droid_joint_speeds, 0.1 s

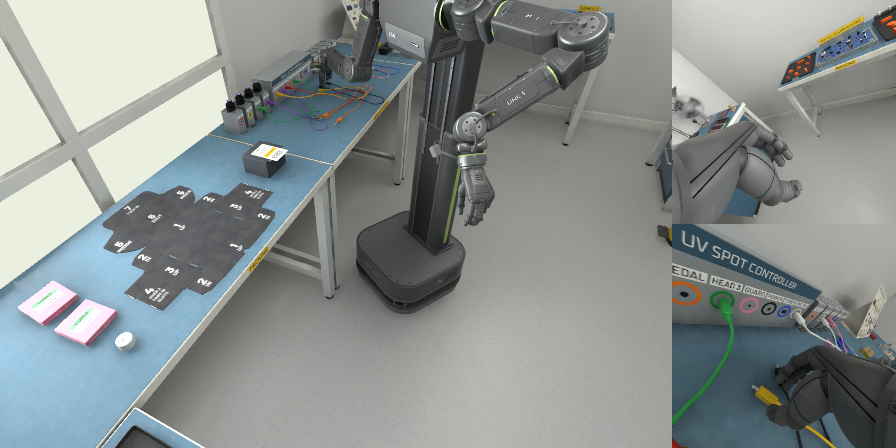R joints 9 9 98 81 -16 -52 18, 66 -672 832, 8 -3 -100, -38 -92 -1, 25, tips 12 21 104, 20 58 105, 5 58 105, -9 34 55, -18 33 50. L joints 58 99 -88 113 39 -63 112, 361 559 1032, 8 -2 -100, -29 -96 0, 26, tips 13 -20 104, 20 -59 106, 5 -59 105, -8 -34 56, -18 -33 50. Torso joints 882. Base. Camera 964 1027 1677, -35 -64 -68, -86 51 -4

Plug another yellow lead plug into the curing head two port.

[-0.01, 0.01, 0.01, -0.20, -0.03, 0.19, 0.06, 0.68, 0.000, 0.000, 0.000, 0.000, 0.000, 0.000, 0.000, 0.000, 0.000, 0.000, 0.000, 0.000, 0.000, 0.000, 0.000, 0.00, 0.00, 0.00, 0.00, 0.00, 0.00, 0.00, 0.68, 0.000, 0.000, 0.000, 0.000, 0.000, 0.000, 0.000, 0.000, 0.000, 0.000, 0.000, 0.000, 0.000, 0.000, 0.000, 0.000, 0.000, 0.000, 0.00]
